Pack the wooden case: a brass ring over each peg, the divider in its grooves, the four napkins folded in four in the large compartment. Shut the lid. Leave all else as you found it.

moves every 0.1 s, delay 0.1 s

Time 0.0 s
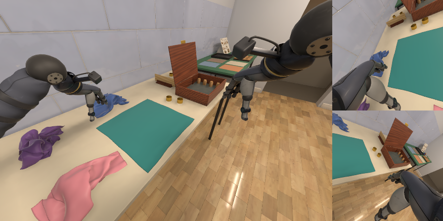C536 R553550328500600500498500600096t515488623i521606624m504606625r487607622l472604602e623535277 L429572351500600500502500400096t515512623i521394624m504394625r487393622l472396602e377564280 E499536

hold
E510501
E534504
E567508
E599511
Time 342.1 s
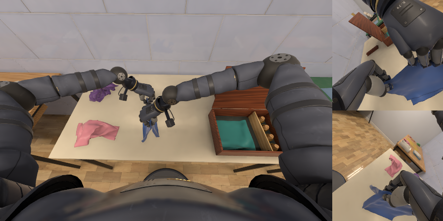C558 R481632313500600500401500486000t513537625i520551626m503551625r488548622l472549609e579553317 L476632347499600501401500486000t515464625i521450625m504452625r487453621l472451609e391562299 E500557

R512479485500495499500 L506479484500495499500
R511480485500495500500 L507479484500496499500
R511480485499496500500 L507479485499496500500
R511481486499496500500 L506480485499496501500
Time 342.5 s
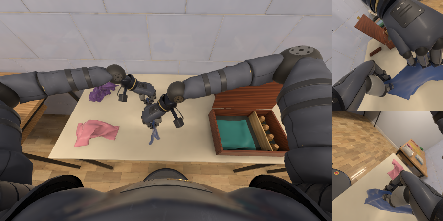C558 R486622307500600500402500479000t513537625i520551626m503551625r488548622l472549609e585548316 L479622340500600501402501479000t515464625i521450625m504452625r487453621l472451609e388556297 E500557

R509486490500497500500 L504485489500497500500
R506491494500498500500 L503491493500498500500
R502495496 L502496497
hold
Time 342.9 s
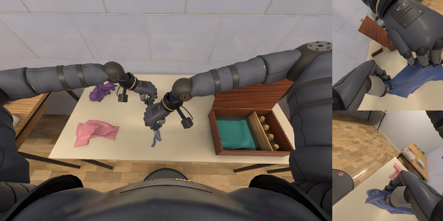C558 R489616303500600500403500475000t513537625i520551626m503551625r488548622l472549609e588545314 L480617336500600501403500475000t515464625i521450625m504452625r487453621l472451609e387553297 E500557

hold
hold
hold
hold
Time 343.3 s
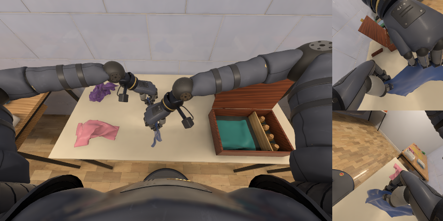C558 R489616302500600500403500475000t513537625i520551626m503551625r488548622l472549609e588545314 L481617336500600501403500475000t515464625i521450625m504452625r487453621l472451609e387553297 E500557

hold
hold
hold
hold
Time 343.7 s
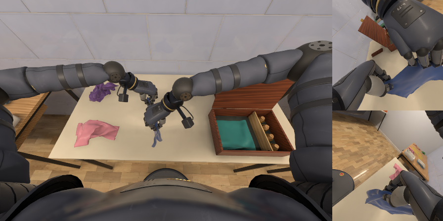C558 R489616302500600500403500475000t513537625i520551626m503551625r488548622l472549609e588545314 L481617336500600501403500475000t515464625i521450625m504452625r487453621l472451609e387553297 E500557

hold
hold
hold
hold
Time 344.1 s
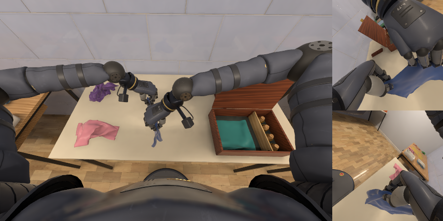C558 R489616302500600500403500475000t513537625i520551626m503551625r488548622l472549609e588545314 L481617336500600501403500475000t515464625i521450625m504452625r487453621l472451609e387553297 E500557

hold
hold
hold
hold
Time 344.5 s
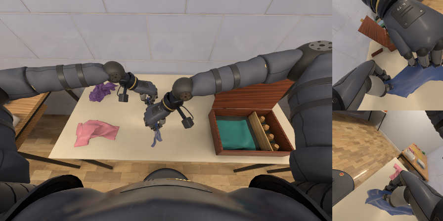C558 R489616302500600500403500475000t513537625i520551626m503551625r488548622l472549609e588545314 L481617336500600501403500475000t515464625i521450625m504452625r487453621l472451609e387553297 E500557

hold
hold
hold
hold
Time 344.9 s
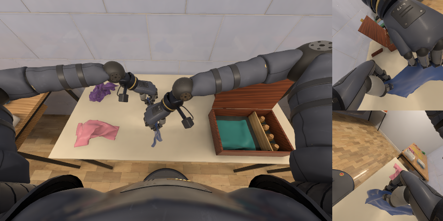C558 R489616302500600500403500475000t513537625i520551626m503551625r488548622l472549609e588545314 L481617336500600501403500475000t515464625i521450625m504452625r487453621l472451609e387553297 E500557

hold
hold
hold
B500500499
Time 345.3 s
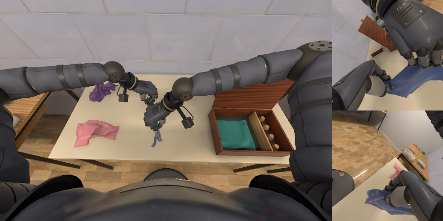C558 R489616302500600500403500475000t513537625i520551626m503551625r488548622l472549609e588545314 L481617336500600501403500475000t515464625i521450625m504452625r487453621l472451609e387553297 E500557

B500500492
B500500480
R501500500 B500500466
R503500500 L502499500 B500500455
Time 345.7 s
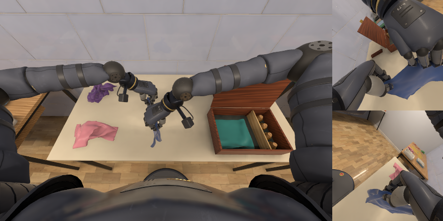C558 R490616302500600500403500475000t513537625i520551626m503551625r488548622l472549609e589545314 L481617336500600501403500475000t515464625i521450625m504452625r487453621l472451609e388553297 E500557

B500500446
B500500438
L501500500 B500500431
B500500426
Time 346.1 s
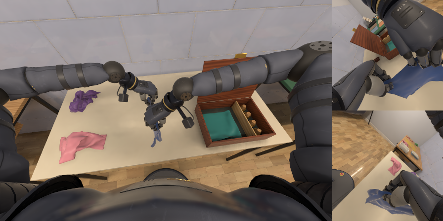C558 R490616303500600500403500475000t513537625i520551626m503551625r488548622l472549609e591545311 L481616336500600500403500475000t515464625i521450625m504452625r487453621l472451609e389553300 E500557

B500500424
B500500425
B500500427
B500500432
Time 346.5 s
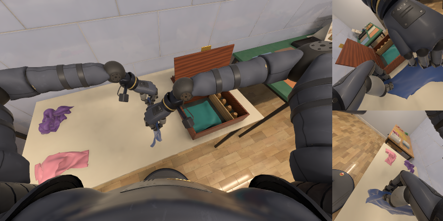C558 R490616302500600500403500475000t513537625i520551626m503551625r488548622l472549609e588545314 L481617336500600500403500475000t515464625i521450625m504452625r487453621l472451609e387553297 E500557

B500500438
B500500446
B500500456
B500500468
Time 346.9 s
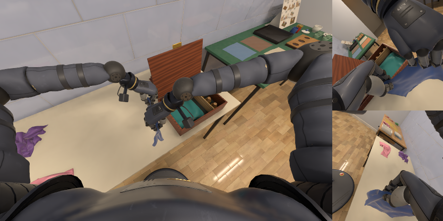C558 R490616302500600500403500475000t513537625i520551626m503551625r488548622l472549609e589545313 L481617336499600500403500475000t515464625i521450625m504452625r487453621l472451609e388553299 E500557

B500500480
L498500499 B501500492
R498500500 L497500499 B509500499
R498500500 L498500500 B524500501
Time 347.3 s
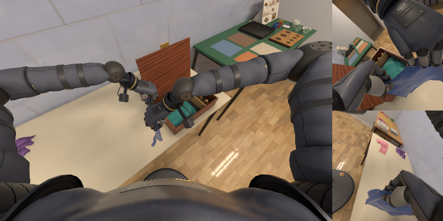C558 R490616303500600500403500475000t513537625i520551626m503551626r488548622l472549609e588545316 L480616336499600501403500475000t515464625i521450625m504452625r487453621l472451609e387553298 E500557

B538500501
B547500501
B550500501
B546500501
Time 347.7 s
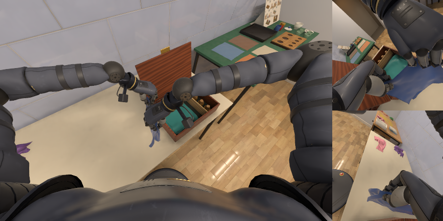C558 R489616303500600500403500475000t513537625i520551626m503551626r488548622l472549609e588545315 L480616336500600501403500475000t515464625i521450625m504452625r487453621l472451609e387553297 E500557

B535500501
B520500500
hold
hold
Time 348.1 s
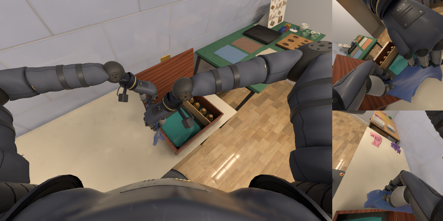C558 R489617302500600499403500475000t513537625i520551626m503551626r488548622l472549609e588545312 L481617335500600500403500475000t515464625i521450625m504452625r487453621l472451609e387553295 E500557

hold
hold
hold
hold
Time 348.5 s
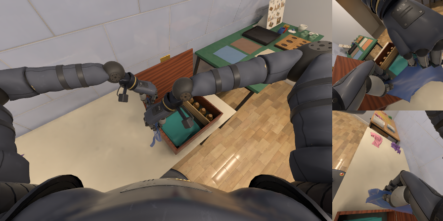C558 R489616303500600500403500475000t513537625i520551626m503551626r488548622l472549609e588545315 L480616336500600501403500475000t515464625i521450625m504452625r487453621l472451609e387553297 E500557

hold
hold
hold
hold
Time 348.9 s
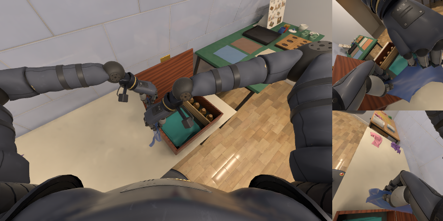C558 R489616303500600500403500475000t513537625i520551626m503551626r488548622l472549609e588545314 L480617336500600501403500475000t515464625i521450625m504452625r487453621l472451609e387553297 E500557

hold
hold
hold
hold
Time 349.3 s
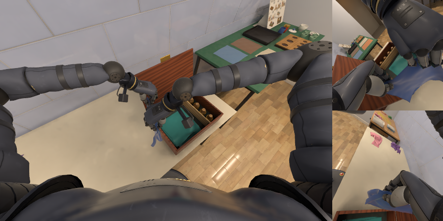C558 R489616302500600500403500475000t513537625i520551626m503551626r488548622l472549609e588545314 L480617336500600500403500475000t515464625i521450625m504452625r487453621l472451609e387553297 E500557

hold
hold
hold
hold
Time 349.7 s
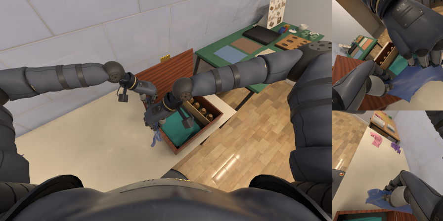C558 R489616303500600500403500475000t513537625i520551626m503551626r488548622l472549609e588545314 L480617336500600501403500475000t515464625i521450625m504452625r487453621l472451609e387553297 E500557

hold
hold
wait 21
R502500498500498500500 L500500497500498500500
R504501497500496500500 L500501495500496500500
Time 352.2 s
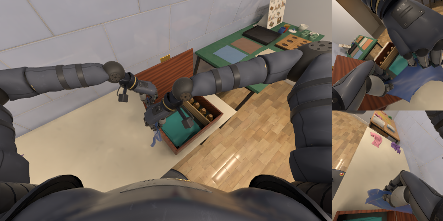C558 R490616302500600500403500474000t513537625i520551626m503551626r488548622l472549609e588546314 L480617335500600500404500474000t515464625i521450625m504452625r487453621l472451609e387553296 E500557

R507502494500493500500m502490495 L500502492500493500500
R509503492500490500500 L499502488500491500500
R511503492500489500500 L499502486500489500500
R511502492500489500500 L499503486500489500500
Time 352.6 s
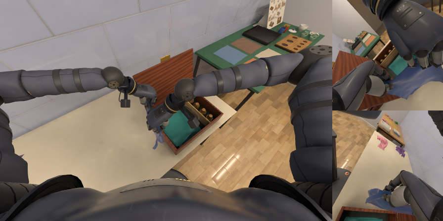C558 R493618300500600500407500463000t514537625i520551626m505552626r488548622l472549609e590547313 L480617331500600500407500463000t515464625i521450625m504452625r487453621l472451609e385553295 E500557

R511503492500489500500 L499504486499489500500
R512504492500489500500 L499504487499489500500
R513505495499490500500 L502505491499490501500
R514508499499491500500 L506507495499491501500
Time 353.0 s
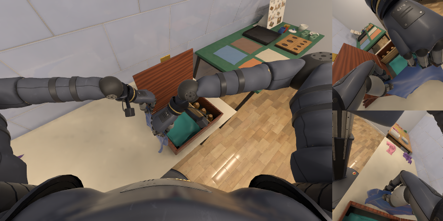C558 R499619297500600500415500447000t514537625i520551626m505552626r488548622l472549609e594552312 L480619325499600499415499447000t515464625i521450625m504452625r487453621l472451609e384556293 E500557

R517512506499493500500 L511512502500493501500
R520514511499495501500e513508492 L516515509500495501500
R522516515499497501500 L519517514499497502500
R522517516499498502500 L520517516498498502500e525506520
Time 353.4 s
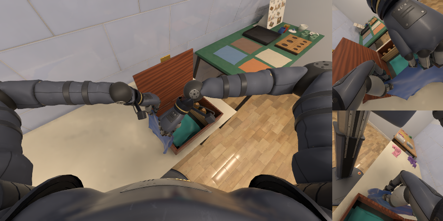C558 R507625301499600499420498440000t514537625i520551626m505552626r488548622l472549609e600556308 L487626328498600498420497440000t515464625i521450625m504452625r487453621l472451609e391561299 E500557

R522517516498499502500 L521517516498499502500
R522516517498500502500 L521516517499499502500
R522516517498500502500 L521515516499500502500
R521516517499500502500 L520515516499500502500
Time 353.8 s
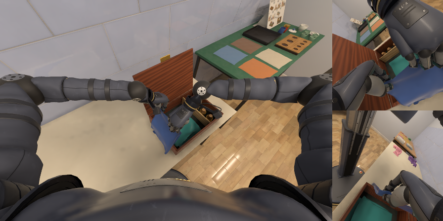C558 R515632307495600496421494439000t514537625i520551626m505551626r488548622l472549609e605560304 L494632335495600495421493439000t515464625i521450625m504452625r487453621l472451609e399563305 E500557

R520516516499500502500 L520516516498500503500
R520516515498500502500 L519516515498500503500
R519517514498500502500e505507494 L517517514499500502500
R517519512498500503500 L516518512499500502500
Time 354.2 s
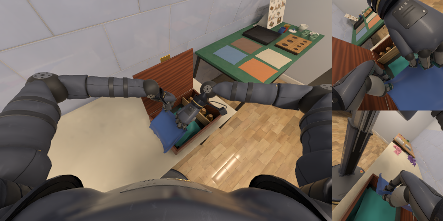C558 R524639314492599493421489439000t514537625i520551626m505551626r488548622l472549609e609566300 L503639342491599492421488439000t515464625i521450626m504452625r487453621l472451609e412566311 E500557

R515520511498500503500 L515519511498500503500
R514520511498500503500 L514520512498500503500
R514520511498500502500 L514520512498500503500e526507505
R514520512498500502500 L514519511498500503500
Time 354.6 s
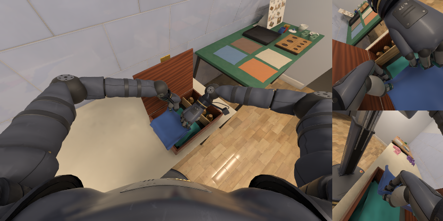C558 R531649320487599489422483440000t514537625i520551626m505551626r488548622l472549609e609572298 L510649347486598488422481440000t515464625i521450626m504452625r487453621l472451609e426571315 E500557

R514518511498500503500 L514516511499500503500
R515516511498500503500 L514515511499500502500
R515514511498500502500 L514514511499500502500
R514513511499500501500 L514513511499500502500
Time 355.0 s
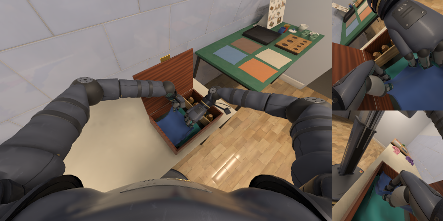C558 R537655324483598486423478440000t514537625i520551626m505551626r488548622l472549609e607576297 L516655352482597486423477441000t515464625i521450626m504452625r487453621l472451609e434574316 E500557

R514512511499500501500e494504503 L514511511499500502500
R513511510499500501500 L512510510
R510508508499500501500 L509507508499500501500
R506505505499500501500 L506505505
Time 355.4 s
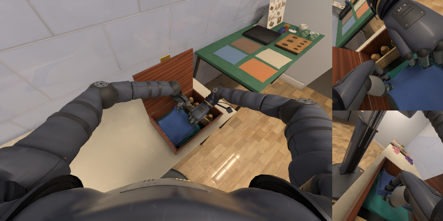C558 R543661329481597484424475441000t514537625i520551626m505552626r488548622l472549609e604580298 L522661356479596483424474441000t515464625i521450626m504452625r487453621l472451609e447578314 E500557

R503502502 L503503502
hold
hold
Rm499491496r500499500
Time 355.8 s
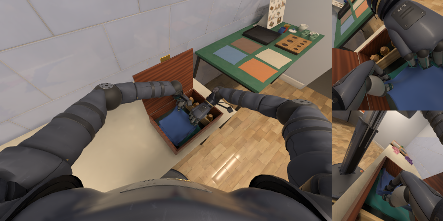C558 R543661330480597484424474441000t514537625i520551626m505552626r488548622l472549609e604580299 L523661357479596483424473441000t515464625i521450626m504452625r487453621l472451609e449579314 E500557

Rt504524491i499488495m499494497r500501500l500502500 L500499501
Rt502512497i500498499m499499499r500505500l500505500
R501500500t502503499i501507501m500503499r500507500l500508500
Rt502501499i502505500m500504499r500506500
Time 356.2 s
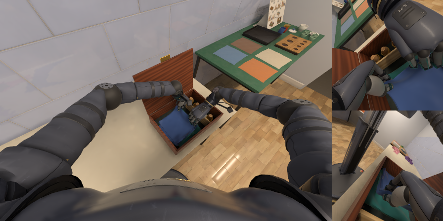C558 R544661330480597484424475441000t514538625i520554626m504553626r488553622l472553609e604580298 L523661357479596484424474441000t515464625i521450626m504452625r487453621l472451609e449579314 E500557

Ri501503499l500505500
Rt501497500i500503499m500504500r500504500l500505500 Li498518492m501507496
Lt502476490i499512494m500503497r500498501l500497500
R500500501i500501500 L500500500t500490496i500501498m500496499r500493501l499493500
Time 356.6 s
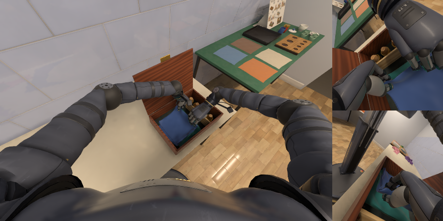C558 R544661330480597484424475441005t515537624i521557625m504557625r488557622l472559609e604580298 L523661357479596484424474441000t516464625i522450625m505452625r487453621l472451609e449579314 E500557

Rt500499500 Lt499500499i499493500m500491500r500492500l500491500
L500500500t500502500i500494499m500492500r500492500
Lt500503501i500495500m500494501r500495500l500495500
Rt500497500i500503500m500502500r500503500l500503500 Lt500505501i500495500m500496501r500494500l500494500
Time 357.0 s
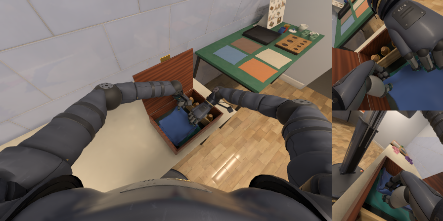C558 R544661330480597484424475441008t515536624i521558625m504559625r488559622l472561609e603580299 L522661357479596484424474441005t515463624i521444625m504443625r487444622l472442609e449579314 E500557

L500500500
Rr500502500 Lt500502500m500499500
hold
Rt500497500i500503500m500503500r500503500l500503500 Lt500503500i500498501m500497500r500498500l500498500
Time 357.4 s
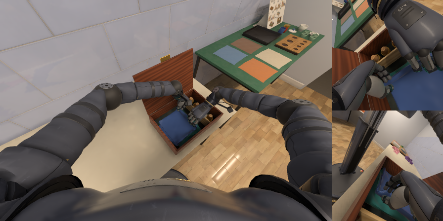C558 R544661330480597484424475441013t515533624i521561625m504560625r487561622l472564609e603580299 L523661357479596484424474441012t515467625i521440625m504440626r487439622l472437609e449579314 E500557

L501500500i500498500r500498500
R501500501 L501500501t500502500
hold
Rt500497500i500503500m500503500r500503500l500502500 Lt500503500i500497500m500497500r500497500l500497500
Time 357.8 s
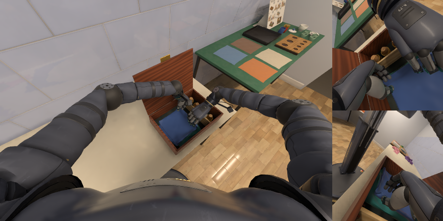C558 R544661330480597484424475441018t515530624i521564625m504563625r487564622l472566609e603580299 L523661358479596484424474441017t515469625i521438625m504437626r487437622l472435609e450579314 E500557

hold
Lt500502500
hold
R500499500t500497500i500503500m500503500r500503500l501503500 Lt500503500i500497500m500498500r500497500l501497500
L500499501
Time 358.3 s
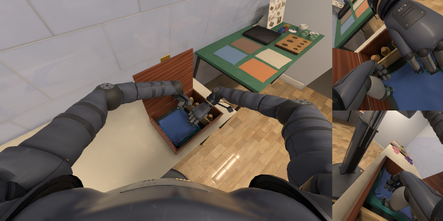C558 R544661330480597484424475441024t515527624i521566625m504566625r487567622l472568609e603580299 L523661358479596484424474441022t515472625i521435625m504434626r487434622l472432609e450579314 E500557

R501498501t500496500i500504500m500504500r500504500l500505500 L501499501t500503500i500497500m500497500r500497500l500497500
R503496502l500503500 L502498501t500503500i500497500m500497500r500497500l500497500
R505492504t500497500i500502500m500503500r500502500l500503500 L503496502t500503500i500497500m500497500r500497500l500497500
R506488505 L504491503
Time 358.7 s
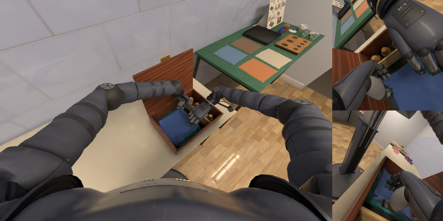C558 R545660331480597484424475441031t515524624i521570625m504570625r487571622l472573609e604580299 L523661358479596483424474441029t515475625i521431625m504431626r487431622l472429609e450579314 E500557

R507485505i500501500r500501500 L506488504t500502500i500498500m500498500r500498500l500498500e503500499
R506483504501500499500l500501500 L507486505e504504498
R505480503 L506485504501500500500e503503499
R504476501502500498500 L505481503501500499500
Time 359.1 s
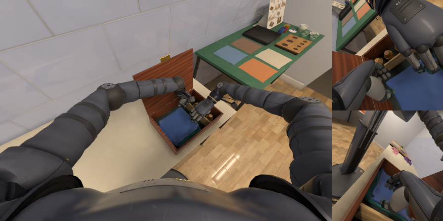C558 R547654333481597485423475441035t515522624i521572625m504572625r487572622l473574609e606576298 L526656360479596483424474441034t515478625i521428625m504428626r487428622l473426609e452579314 E500557

R502474499503501496500 L503478501502500498500
R501473497503503496500e514480495 L500475499503499497500
R501473496502505496500t500499500i500501500m500501500r500501500l500501500 L498474495503499496500t501501500i500499500m500499500r500499500l500499500
R501473496501508496500 L493474492502500496500
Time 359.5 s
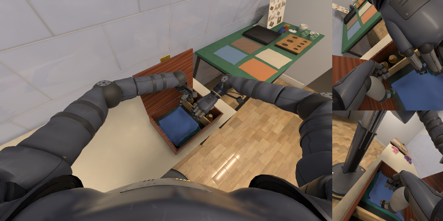C558 R549643333485598489421481441035t515522624i521572625m504572625r487572622l473575609e612569296 L527647361482597487423478440035t514478625i521428625m504428626r487427622l473426609e449576315 E500557

R502474496500511497500m500501500 L488473489502500496500t500502500l500499500
R503475496500513497500t500499500 L483473485502499497500t500501500
R503475495500514497500t500499500i500501500m500501500r500501500l500501500 L479473482502499497500t500501500i500499500m500499500r500499500l500499500
R502475496501515497500e515484484 L476474480502499497500
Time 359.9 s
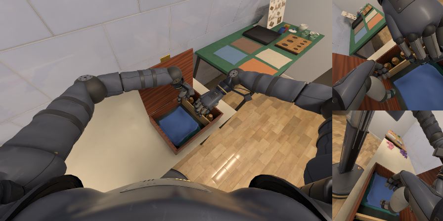C558 R550632331489599492412487454037t515521624i521573625m504573625r487573622l473576609e619562290 L523635356488599490423485439037t515479625i521427625m504427626r487427622l472425609e436572316 E500557

R502476496501515497500t500499500m500501500r500501500l500501500e514482484 L475474480502499498500t500501500i500499500l500499500
R502477496500514497500 L475474481501499498500
R503478495500514497500t500499500i500501500r500501500l500501500 L475476481501499498500t500501500i500499500m500499500r500499500l500499500
R503481496500515498500 L473478481501499498500t500501500e466487490
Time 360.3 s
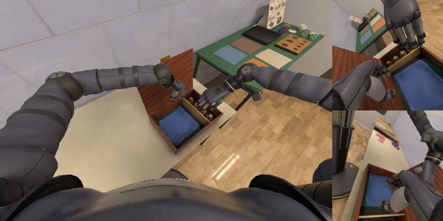C558 R551621330493600495404492475039t514520624i521574625m504574625r487574622l472576609e625555283 L512624347492600494423490437039t515480625i521426625m504426626r487426622l472424609e420567314 E500557

R502485496500515498500t501499500m500501500 L471480481501498498500t500501500i500499500l500499500
R501488495500514498500 L468483482501498498500t500501500
R501489495500515499500t500499500i500501500r500501500l500501500 L466486483501497498500t500501500i500499500m500499499r500499500l500499500
R501490495500515499500 L465487484501497499500t500501500
